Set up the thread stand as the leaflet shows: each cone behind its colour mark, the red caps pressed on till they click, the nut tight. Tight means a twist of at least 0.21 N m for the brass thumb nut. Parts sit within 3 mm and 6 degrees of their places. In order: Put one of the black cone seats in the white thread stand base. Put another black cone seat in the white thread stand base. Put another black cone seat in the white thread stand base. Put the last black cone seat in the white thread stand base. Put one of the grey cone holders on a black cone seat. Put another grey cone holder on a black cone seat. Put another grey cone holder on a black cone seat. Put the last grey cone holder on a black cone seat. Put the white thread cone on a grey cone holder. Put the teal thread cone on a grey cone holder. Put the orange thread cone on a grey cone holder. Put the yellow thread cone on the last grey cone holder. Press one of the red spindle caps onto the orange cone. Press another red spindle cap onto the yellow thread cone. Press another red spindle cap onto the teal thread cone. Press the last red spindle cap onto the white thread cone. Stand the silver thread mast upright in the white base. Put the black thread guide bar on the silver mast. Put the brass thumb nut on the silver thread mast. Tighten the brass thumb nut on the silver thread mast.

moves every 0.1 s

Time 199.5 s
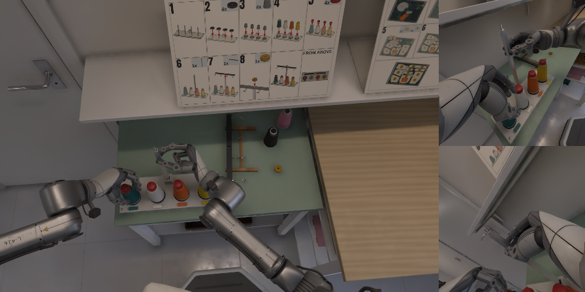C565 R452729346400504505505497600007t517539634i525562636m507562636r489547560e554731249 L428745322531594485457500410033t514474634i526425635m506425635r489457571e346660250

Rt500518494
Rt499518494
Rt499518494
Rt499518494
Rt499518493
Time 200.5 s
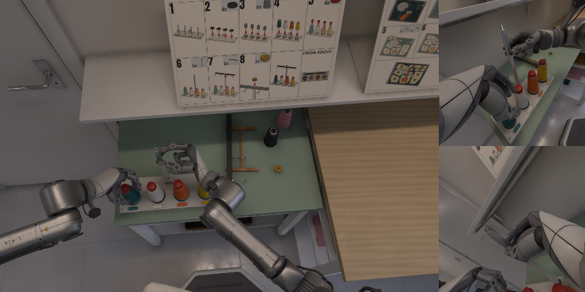C565 R452729346400504505505497600007t517539634i525562636m507562636r489547560e555731249 L428745322531594485457500410033t514474634i526425635m506425635r489457571e346660250

Rt499518494
Rt499518493
R501499498500501500500t499518493
Rt499518493
Rt499518494
R501501499t499518494
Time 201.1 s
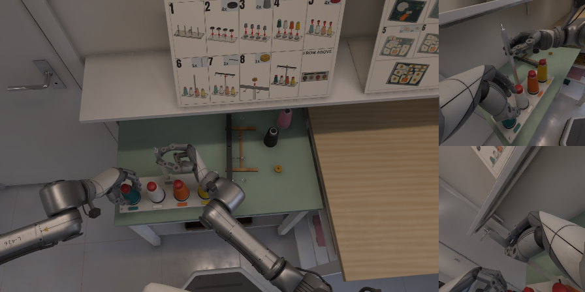C565 R452729345400504506506497600007t517539634i525562636m507562636r489547560e554732248 L428745322531594485457500410033t514474634i526425635m506425635r489457571e346660250

R501503499t499518494
R501504499t499518494
R501504499t499518494
R501505499t499518493
R502504499t499518493
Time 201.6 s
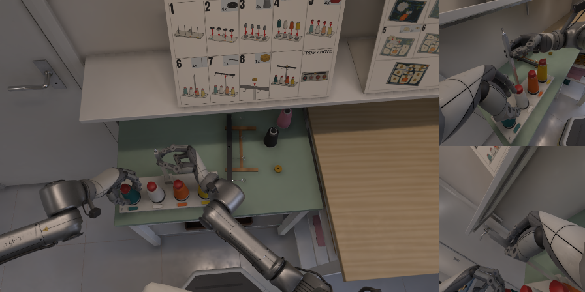C565 R452732345400504506506497600007t517539634i525562636m507562636r489547560e554732248 L428745322531594485457500410033t514474634i526425635m506425635r489457571e346660250

Rt499518493
R501499499t499518494
Rt499518494
Rt498518494
Rt498518494
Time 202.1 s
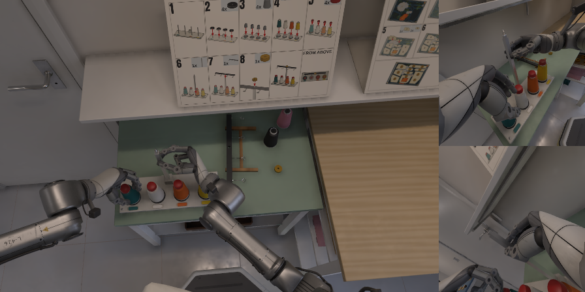C565 R452732345400504506506497600007t517539634i525562636m507562636r489547560e554732248 L428745322531594485457500410033t514474634i526425635m506425635r489457571e346660250

Rt498518494
R501503499t498518493
R501512500t498518493
R501516500500501500500t498518493
R501514499t498518494
